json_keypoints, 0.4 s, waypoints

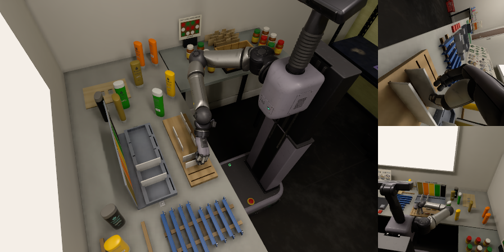R 437 31 50, 39 -1 -92, 1 100 0, 14, tips 12 26 104, 20 53 105, 6 52 106, -9 34 55. Base. Camera 677 472 955, -24 -55 -80, -92 39 1
{"arm": {"points": [390.1, 31.8, 160.2, 436.3, 14.2, 49.5, 436.7, 48.1, 49.5], "thumb": [12.4, 26.1, 104.2], "index": [19.8, 52.8, 104.9], "middle": [5.7, 52.5, 105.6], "ring": [-8.6, 33.8, 55.1]}, "base": [0.0, 0.0, 0.000]}

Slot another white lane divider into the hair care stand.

{"arm": {"points": [389.8, 32.3, 141.0, 436.0, 14.4, 30.3, 436.4, 48.6, 30.3], "thumb": [12.4, 26.4, 104.5], "index": [19.8, 52.9, 104.8], "middle": [5.7, 52.6, 105.6], "ring": [-8.6, 34.2, 55.6]}, "base": [0.1, 0.0, 0.000]}
